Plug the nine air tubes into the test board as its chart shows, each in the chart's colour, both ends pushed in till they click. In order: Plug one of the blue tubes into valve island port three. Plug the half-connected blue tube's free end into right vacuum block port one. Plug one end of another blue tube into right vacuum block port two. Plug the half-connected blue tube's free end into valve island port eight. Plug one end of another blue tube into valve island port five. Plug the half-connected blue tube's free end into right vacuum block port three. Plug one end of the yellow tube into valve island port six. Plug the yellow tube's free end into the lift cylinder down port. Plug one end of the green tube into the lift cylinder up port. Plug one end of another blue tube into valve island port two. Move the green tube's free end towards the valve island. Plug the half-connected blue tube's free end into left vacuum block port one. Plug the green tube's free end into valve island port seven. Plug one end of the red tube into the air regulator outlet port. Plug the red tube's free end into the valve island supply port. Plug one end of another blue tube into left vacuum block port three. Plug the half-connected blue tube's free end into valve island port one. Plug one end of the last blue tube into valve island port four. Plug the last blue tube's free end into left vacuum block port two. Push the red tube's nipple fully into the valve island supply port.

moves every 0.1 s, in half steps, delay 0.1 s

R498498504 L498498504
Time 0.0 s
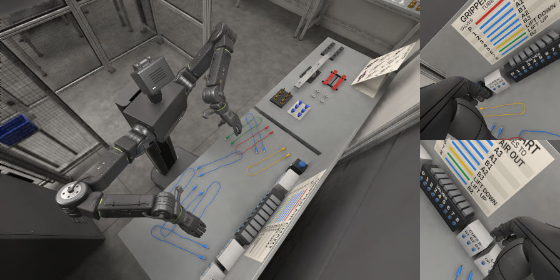C563 R488709264500600500587500451081t513490603i518589604m503590605r489590602l476588586e392667279 L527693363500600500413500548081t513510603i518411604m503410605r489410602l476412586e519634449

R498494504 L498494504
R500482503e503484500 L498484504e501486499
R500466503e501468499 L500468503e501470499
R498450504e503452500 L500452503e501454499
R498436504e501442501 L498438504e500446500
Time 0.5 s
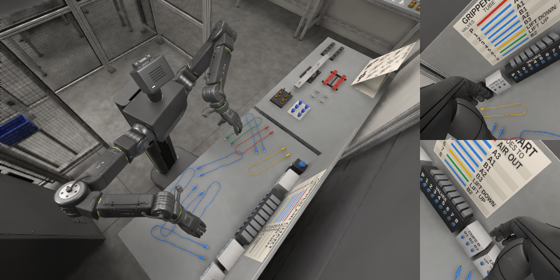C563 R489706264500600500587500451081t513490603i518589604m503590605r489590602l476588586e392665279 L527690363500600500413500548081t513510603i518411604m503410605r489410602l476412586e519632449

R498434504e501438501 L498434504e499444501
R497436503e501440501 L498438504e500444500
R497440503e501440501 L500440503e500444500
R500442503e501442501 L500444503e501446499
R500444503e503444500 L500446503e501446499
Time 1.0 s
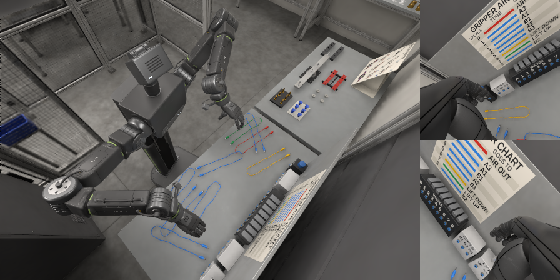C563 R488693264500600500587500451081t513490603i518589604m503590605r489590602l476588586e392653280 L527678364500600500413500548081t513510603i518411604m503410605r489410602l476412586e519621449

R500446503e501446499 L498446504e501446499
R498444504e501444499 L498444504e501446499
R498444504e500444500 L498444504e501446499
R498448504e501446499 L498450504e501446499
R498458504e500452497 L498460504e503448494
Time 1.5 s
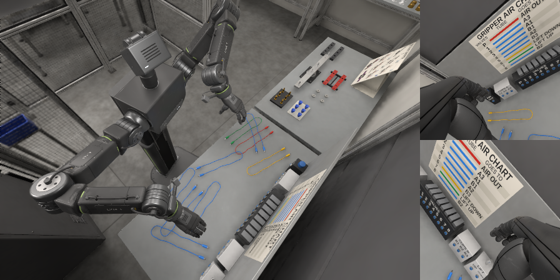C563 R488682264500600500587500451081t513490603i518589604m503590605r489590602l476588586e392642280 L527667363500600500413500548081t513510603i518411604m503410605r489410602l476412586e519610449

Re503468497
L500488503
hold
hold
hold
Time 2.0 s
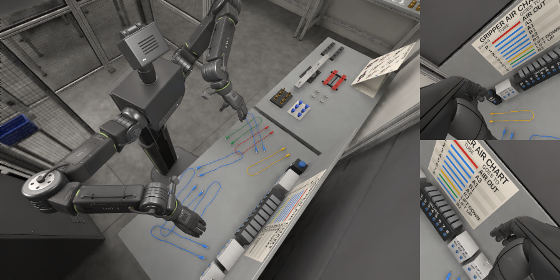C563 R488679264500600500587500451081t513490603i518589604m503590605r489590602l476588586e392636279 L527663363500600500413500548081t513510603i518411604m503410605r489410602l476412586e519603449

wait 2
Li499500500m500510501r500506501l500501500
Li497500500m500537490r500528499l501515506
Li496500500m501549470r501552479l504541500
Li496500500m502537462r502547457l506552479
Lm501516471r500526460l504537462
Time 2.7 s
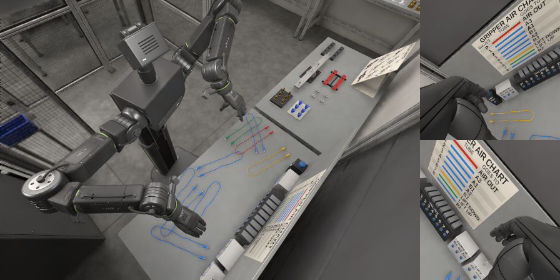C563 R488678264500600500587500451081t513490603i518589604m503590605r489590602l476588586e392636279 L527663363500600500413500548069t513510603i515411604m504447595r491441599l478431592e519603449

Lm501504487l501514466
Lm500502494l500500482
Lm500501496r501500498l500500494
Lm500500497r501500498l501500498
Ri498500500m500490501r500495501l500499500
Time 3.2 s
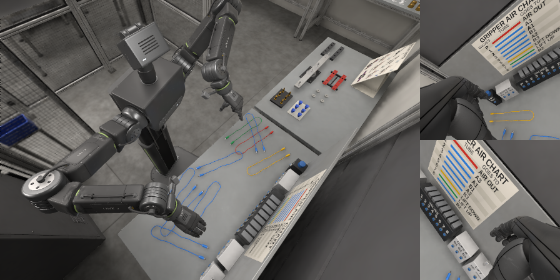C563 R488678264500600500587500451081t513490603i518589604m503590605r489590602l476588586e392636279 L527663363500600500413500548060t513511603i513412604m505464564r491467559l482467551e519603449

Ri497500500m500463490r500472498l501485506 Lr500499497
Ri496500500m501451469r501448478l504459500
Ri497500500m502463462r502454460l506448479 Lr500500499
Rm501484471r501475458l504463462 Lr500500499
Rl501486466
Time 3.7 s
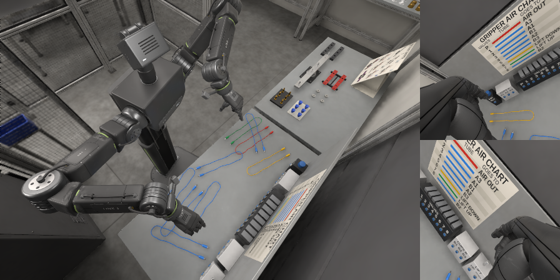C563 R488678264500600500587500451063t513490603i514589604m504541578r491539582l481546585e392636279 L527663363500600500413500548060t513511603i513412604m505463562r492466556l482468550e519603449

Rm500498494l500500482
Rm500499496r500500497l501500496
R493518507503506500500t500505501i500496501l501500498 L503516516500496506500t500495501i500505501
R480558513511518501500t500509500i499491499 L513550542502488520500t500491500i500510496
R466598520520528501500t500511496i500488495 L525582569503482533500t500489496i500512491
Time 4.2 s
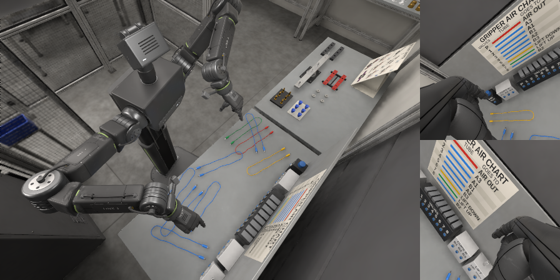C563 R488679264500600501587500451059t513491604i513588604m505536563r492534556l482532552e392636279 L527663364499600500412499548058t513509604i513414605m505463562r492466555l482468550e519604449

R459622523525534501500t500513489i500487487e474576489 L533602587504478540500t500487489i500509488e548566565
R458630528527538500500t500512487i500489488e476552497 L535610592501476543500t500488487i500509489e545574573
R456632529527538500500t500511491i500490493e480518505 L534614594499476541500t500489490i501510494e544592579
R452634530527538500500t501511496i501490498 L532614595497474538500t500489495i501511497e541610587
R450634529528538499500t501510499i501489500 L529616595495474534500t501490499i501510500e532626595
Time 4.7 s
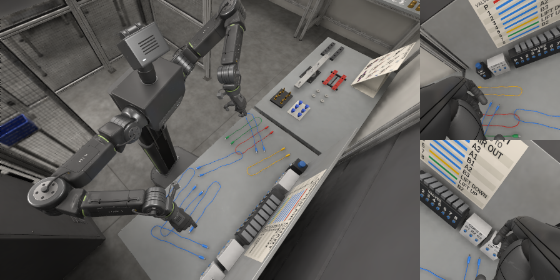C563 R481702268502599517574510433029t513510592i513567592m505536562r492534556l482532550e387647278 L533682379474596499410475535029t513490592i513433592m505463562r492466555l482468550e528617462

R450634529527538497500t501510499i501495499 L529616595494474529500t501490500i500505500e516634601
R451634526526538496500i501495500 L529616595493476525500t501493500i500505500e498642605
R451634526526540493500t500500499i501494498m500500499r500500499l500500499 L529614595491474519500t500500499i501505498m500500499l500500499e476646605
R449636527526540493500t499494500i500499500m501500500 L528614596488472514500t499506500i500501500m501500500l500499500e454640604
R449636527526540490500t500499500i500499500 L528614596487470509500t500501500i500501500m500500501e437620595
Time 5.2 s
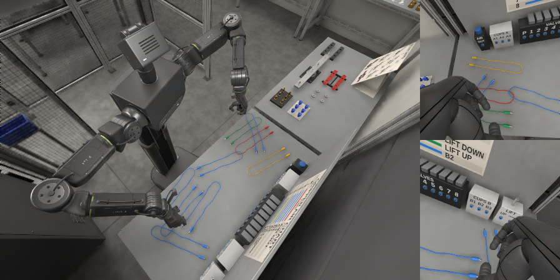C563 R472730274512593534554522419011t514522590i515556591m505536562r492534556l482532550e386650278 L539706397455588488412458521011t514478590i514444591m505463562r492466555l482468550e531645483

R449636527526538490500t501503500 L526614598487470504500t501497500i500500501m500500501e426594586
R456616526522532491500t501504500r500500501 L526614598489470499500t501496500
R471576518513522494500t500505498i501494498r500501500 L525614596487468495500t500495498i501506498m500500499l500500499
Rt501514494i503486493m500500498r500500498l500501498 L524614595489466491500t501486494i503514493m500500497r500500498l500500498e430538550
Rt500501500i500499500m499500500r500499500l500501500 L525614596489464488500t500499500i500499500m499500500r500500501l500501500e439522539
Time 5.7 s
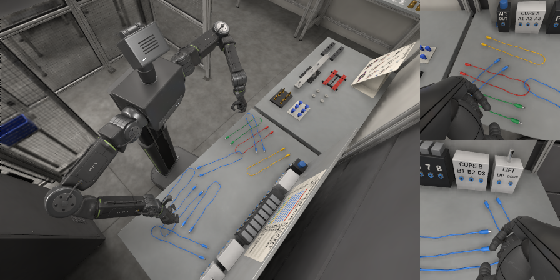C563 R464755279527586544535534413009t514523590i515554591m506536562r492534555l482532550e386661277 L545729416456584470411455506010t514477590i515446591m505463562r492466555l482467550e517665500

Rt500497502i498506503r500500501l500500501 L525614596491464484500t500503502m500500501r500500501e455508527
L525614596491462481500e472500517
L519596580492468483500e487498506
L509560551495480488500
L503528524497490494500t500501500
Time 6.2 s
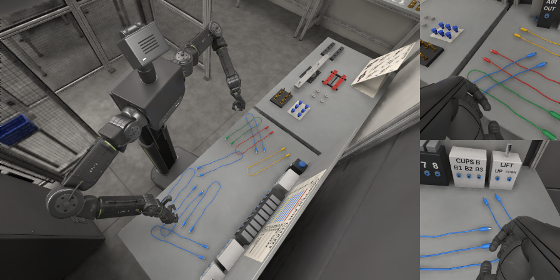C563 R463756280529585544533534412009t515524590i514555592m505536562r492534556l482533550e387662277 L551753434474585455408464486009t514476590i515445591m505463562r492466556l482468550e507667506

hold
hold
hold
hold
hold
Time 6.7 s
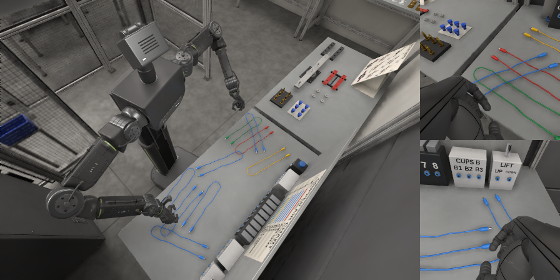C563 R464756280529585544533534412009t514524591i514555592m505536562r492534556l482533550e387662277 L552756437478585453408466482010t514476590i515445591m505463562r492466556l482468550e507667506

R497498500 L497498500
hold
R496498501
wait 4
B500498495
B501493485
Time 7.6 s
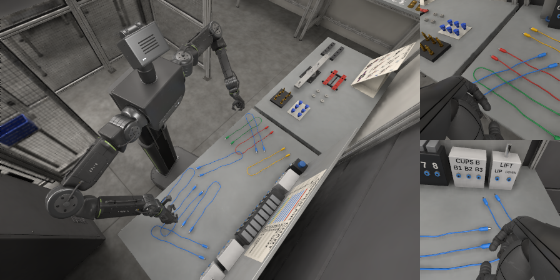C563 R463756280529585544533534412009t514524591i514555592m505536562r492534556l482533550e386661277 L552756437478585453408466482010t514476590i515445591m505463562r492466556l482468550e507667506

B501487473
B501482462
B501478452
L494496497 B502474443
B502470436
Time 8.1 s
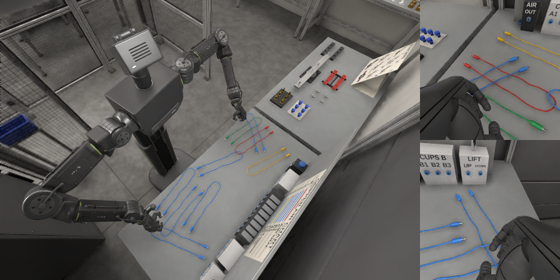C563 R443756268534585539521534408009t514524591i514555592m505536562r492534556l482533550e369661276 L552756413472585456406466495010t514476590i515445591m505463562r492466556l482468550e515667490

B501467430
B501465425
B501464422
B501464421
B501464423
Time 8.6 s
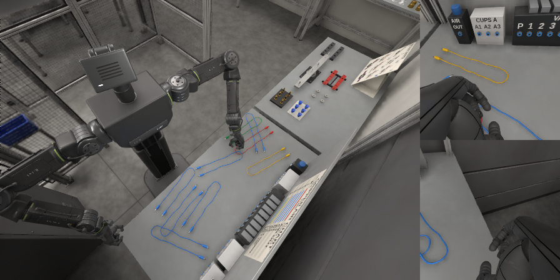C563 R397756254544585529495534406009t514524591i514555592m505536562r492534556l482533550e330661281 L541756364461585466408466521010t514476590i515445591m505463562r492466556l482468550e527667449

B501465426
R500498503 B501468430
B501471436
B502474445
B502479454
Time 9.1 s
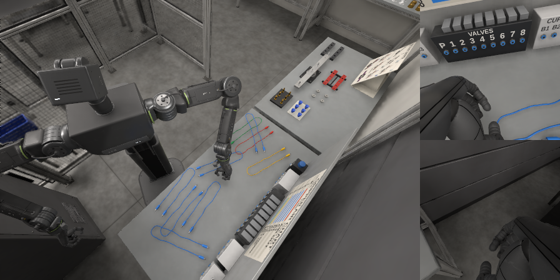C563 R350756253550585516471534411009t514524591i514555592m505536562r492534556l482533550e292661298 L518756321453585477417466544010t514476590i515445591m505463562r492466556l482468550e527667406

B501484464
B501488475
B501493487
hold
L503500503
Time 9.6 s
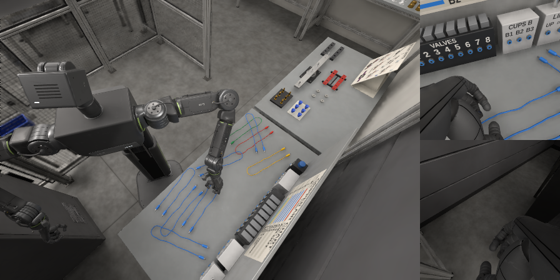C563 R333756256551585511462534414009t514524591i514555592m505536562r492534556l482533550e277661308 L507756307451585482422466552010t514476590i515445591m505463562r492466556l482468550e523667387

hold
hold
hold
hold
L483482475497500494500
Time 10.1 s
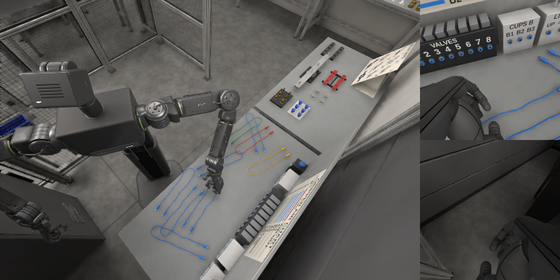C563 R334756256551585511462534414009t514524591i514555592m505536562r492534556l482533550e277661308 L507756307451585482422466552010t514476590i515445591m505463562r492466556l482468550e524667387

L469468445495502488500
L455474417492502483500
L447494402491502481500
L441520397491502481500
L441538397491502481500e503540351
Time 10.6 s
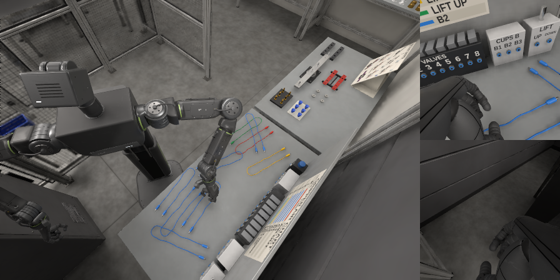C563 R334756256551585511462534414009t514524591i514555592m505536562r492534556l482533550e277661308 L500753294459589479420475554010t514477590i515445591m505463562r492466556l482468550e526668376

L441554402491502481500e490548352
L444566408491502481500
L449580417491502481500
L455590427491504481500
L462602440490504480500
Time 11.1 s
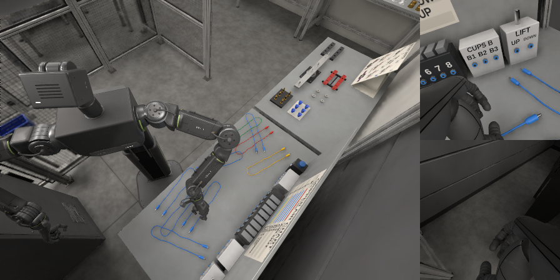C563 R334756256551585511462534414009t514524591i514555592m505536562r492534556l482533550e277661308 L490766274470592475418489557010t514477590i515445591m505463562r492466556l482468550e524677346

L470604455491502481500e443580419
L480578472
L492544488496500493500
L499516499
hold
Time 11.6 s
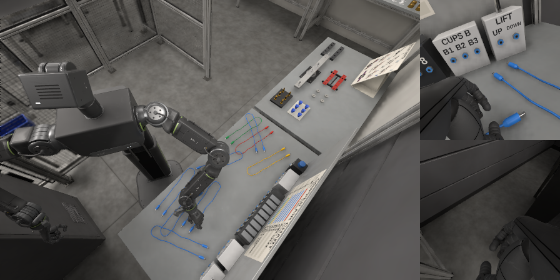C563 R333756256551585511462534414009t514524591i514555592m505536562r492534556l482533550e277661308 L485782265479593471419499558010t514477590i515445591m505463562r492466556l482468550e515691332

hold
hold
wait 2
L503500503
hold
L504500502
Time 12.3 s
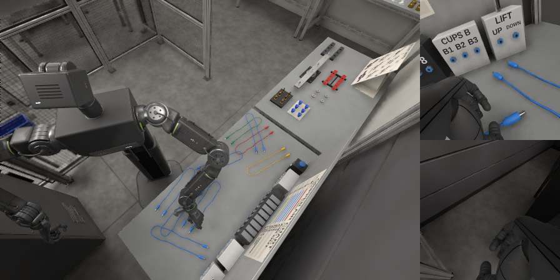C563 R334756256551585511462534414009t514524591i514555592m505536562r492534556l482533550e277661308 L485782266479593471419500558010t514477590i515445591m505463562r492466556l482468550e515691331

hold
hold
hold
hold
L497512500e494516503
L496524498e487530504
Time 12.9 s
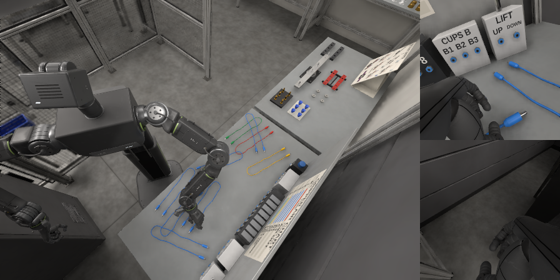C563 R334756256551585511462534414009t514524591i514555592m505536562r492534556l482533550e277661308 L486783265479593471419500558010t514477590i515445591m505463562r492466556l482468550e515691331

L493536498499500499500
L494536497
L494528500
L497514500
hold
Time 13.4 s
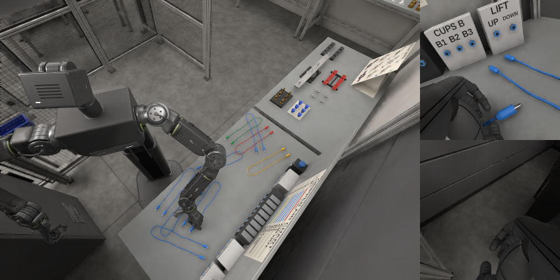C563 R334756256551585511462534414009t514524591i514555592m505536562r492534556l482533550e277661308 L484789265480593471419500558010t514477590i515445591m505463562r492466556l482468550e512697331

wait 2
L501502501
L501504501
L501506501
L500508503
L500510503
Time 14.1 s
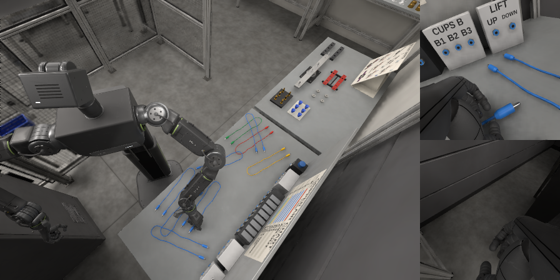C563 R334756256551585511462534414009t514524591i514555592m505536562r492534556l482533550e277661308 L484790264480593471419501558010t514477590i515445591m505463562r492466556l482468550e511698331

L500510503
L500510503
L501508501
L501498501
L501498501
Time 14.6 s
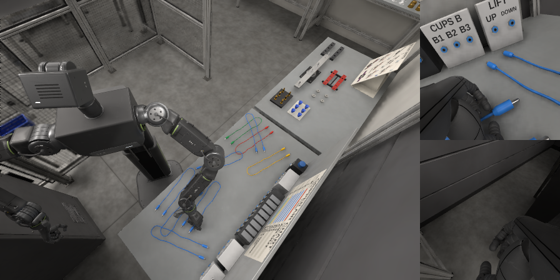C563 R333756256551585511462534414009t514524591i514555592m505536562r492534556l482533550e277661308 L484792265480593471419501558009t515476590i515445591m505463562r492466556l482468550e510699331

hold
Lt500500501
hold
hold
L500502500499498501500
L500504497t500499500i500501500
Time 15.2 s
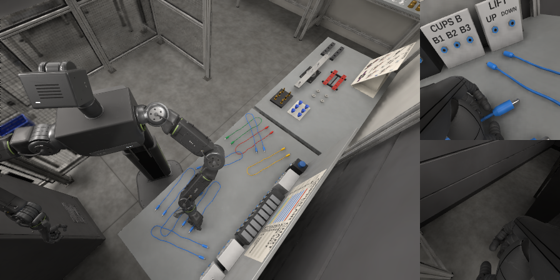C563 R334756256551585511462534414009t514524591i514555592m505536562r492534556l482533550e277661308 L484791265480593471419501558009t515476591i515445591m505463562r492466556l482468550e511699331

L500506497t500496499i500503499m500500499r500500499l500499499
Lt501493498i501506498m500500497r500500497l501500498
L500504500501500501500t500492497i501507497l501500498
Lt500493498i501506498m500500497r500500497l501500498
Lm500500497l501500498
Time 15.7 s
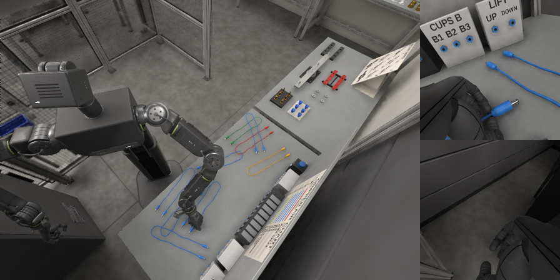C563 R333756256551585511462534414009t514524591i514555592m505536562r492534556l482533550e277661308 L484792264479593470418500557001t515470588i516450589m505463560r492466553l482467548e510700331

Lt500500501i500501501r500500498l500500498
Lt500498500i500502500m500500497r500500498l500500498
L500498503t500496499i500504499r500500498l500500498
L500486503t501495499i501505499m500500498r500500498
L501470501m500500498r500500498l500499498
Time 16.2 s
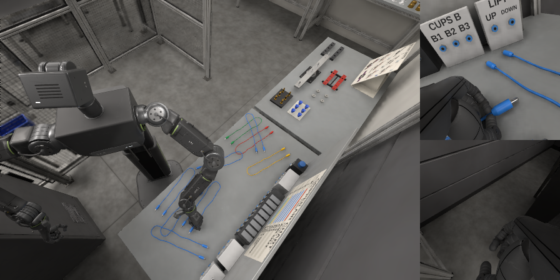C563 R333756256551585511462534414009t514524591i514555592m505536562r492534556l482533550e277661308 L484792264479593471418499557000t515467588i516453589m505463556r492466550l482467545e510699331

L501444501t500498500i500502500r500499498
L501424501m500499499e528456510
L500410503r499499500l500499500e531450513
L500410503t501497499i501504499r499499500e529448511
L501434501t501496498i501504498l500499500
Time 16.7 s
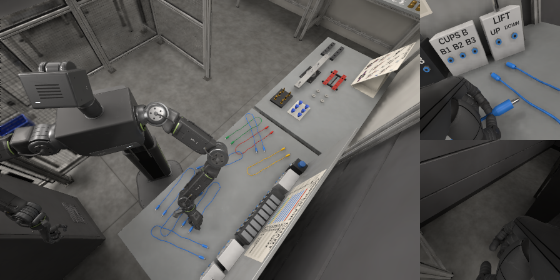C563 R334756256551585511462534414009t514524591i514555592m505536562r492534556l482533550e277661308 L484781264479593471418500557000t515467589i516453591m505463553r492466548l482466543e514693333

L501462501t501495498i501505498r500499499
Lt501493497i501506497m500500499r500499499
Lt500496498i500504498l500500499
Lt500497499i500503499
Lm500500501l500500501
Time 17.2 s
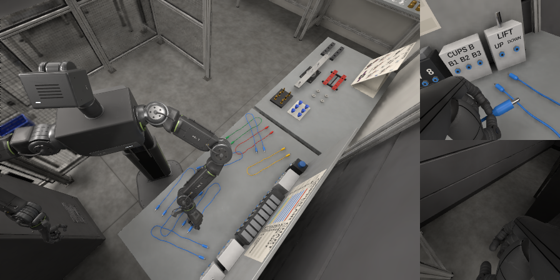C563 R334756256551585511462534414009t514524591i514555592m505536562r492534556l482533550e277661308 L484773264479593471418499557000t515467590i516454591m505462553r491464547l482465543e517688334

Lr500500501
L516488512503488503500m500500502
L544468530505470509500
L575454550509452513500
L599458567512440519500
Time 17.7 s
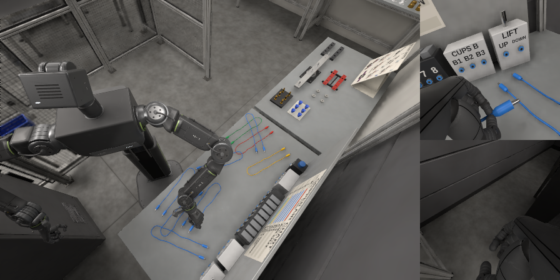C563 R334756256551585511462534414009t514524591i514555592m505536562r492534556l482533550e277661308 L486771265479593471415497552000t515467590i516454591m506463554r491464548l482465544e518687336

L615470577512434522500t501495498i501504498m500500499e532458574
L622484581510432523500t501494497i501505497r500500499l500500499e527462578
L628494581509430525500i501506497e523460576
L628502581507430526500t501493496i501507496m500500499
L629508580504430526500t501494497i501506497r500499499
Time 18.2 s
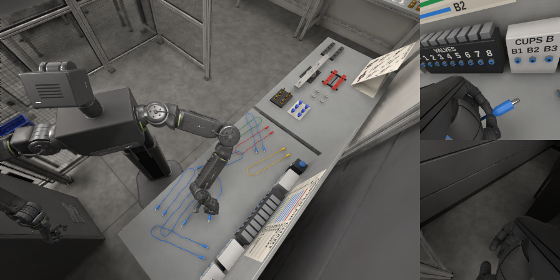C563 R334756256551585511462534414009t514524591i514555592m505536562r492534556l482533550e277661308 L509765280479592468402481510000t515467590i516454591m506463554r491464548l481465543e525679351

L628512579502432526500t501493496i501507496
L629518574499432525500t501495498i501504498
L630522572496432525500t501495497i501505497
L628528564495432524500t501494497i501506497
L625532554492436521500t501493496i501507496
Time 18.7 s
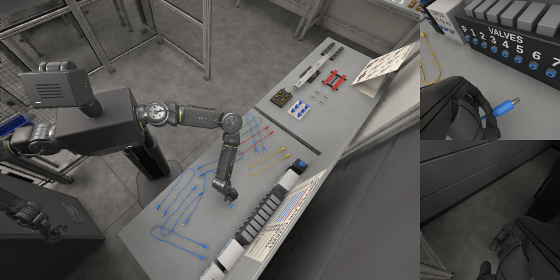C563 R334756256551585511462534414009t514524591i514555592m505536562r492534556l482533550e277661308 L535768294479589458414463464000t515467590i516454591m506463553r492464547l481465543e527675363

L609536537492444518500t501492496
L591534517492456512500
L569530499497468508500e495522456
L555524486498482504500
L536516481
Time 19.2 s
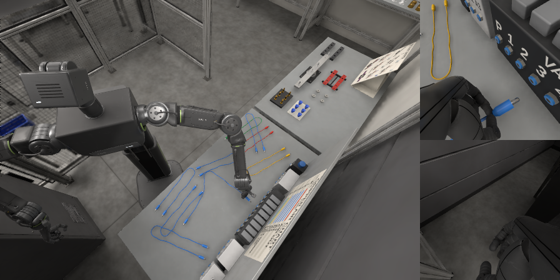C563 R334756256551585511462534414009t514524591i514555592m505536562r492534556l482533550e277661308 L557775301486584448439451438000t515466590i516454591m506463553r492464547l481465543e526678361

L520508487499496499500
hold
Lt501495497i501505497
Lt501497498i501503498
Lm500500501r500501501
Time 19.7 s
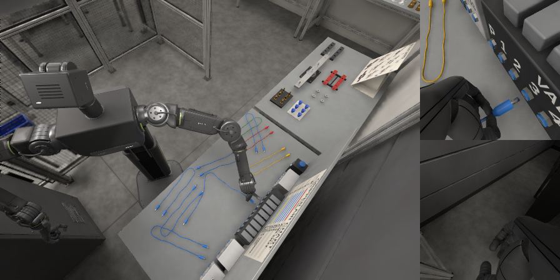C563 R334756256551585511462534414009t514524591i514555592m505536562r492534556l482533550e277661308 L562778298487584447442450436000t515466590i516454591m506463553r492464547l481465543e525680356

Ll501500501
hold
Lm500500501r500500501
hold
L497498503
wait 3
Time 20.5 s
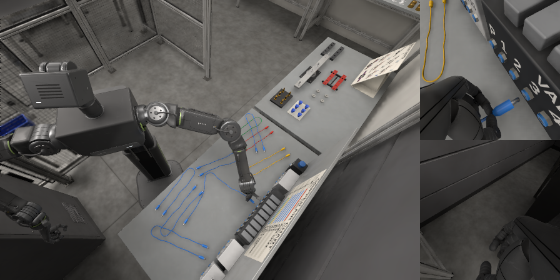C563 R334756256551585511462534414009t514524591i514555592m505536562r492534556l482533550e277661308 L562778298488584446441450436000t515467590i516454591m506463555r492464549l482465544e525680356

L501500499504500504500
L506500497505502506500
L509500495507502507500
L510500493505502506500
L512500489504500504500
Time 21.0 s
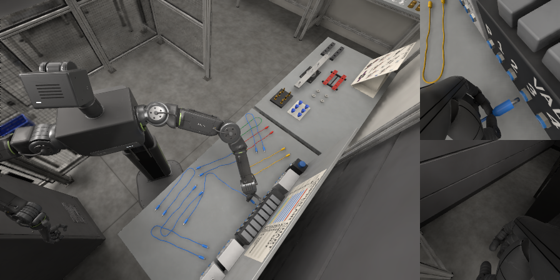C563 R334756256551585511462534414009t514524591i514555592m505536562r492534556l482533550e277661308 L563778297485585449443450435000t515467590i516454591m506463555r492464549l482465544e525681354

L513498488
L515498487
L515498484
L518498481t501496498i501505498
L518498481t501495498m500500499r500500499
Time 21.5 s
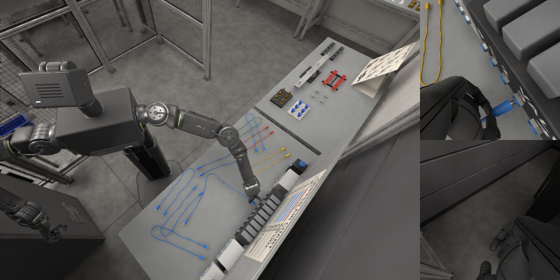C563 R333756256551585511462534414009t514524591i514555592m505536562r492534556l482533550e277661308 L565778295483585450443450434000t514467590i516453591m506463555r492464549l482465544e524683350

L516498482t502494497i501507497l500500499
Lt504493497i501508496
Lt505492496i501509495m500500499r500499499
Lt505491496
hold
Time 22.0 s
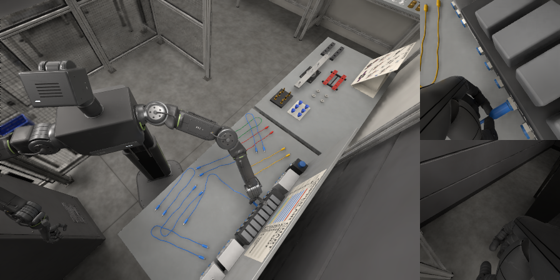C563 R333756256551585511462534414009t514524591i514555592m505536562r492534556l482533550e277661308 L567778294483585450443451434000t511467590i515453592m506463553r492464547l482465543e523685348

hold
hold
L500500497t505493497i502507496
L497500500t505500499i501501498m500501504r500501501l501501503
L494498503t504507500i499494499m500499506r500501504l501502504
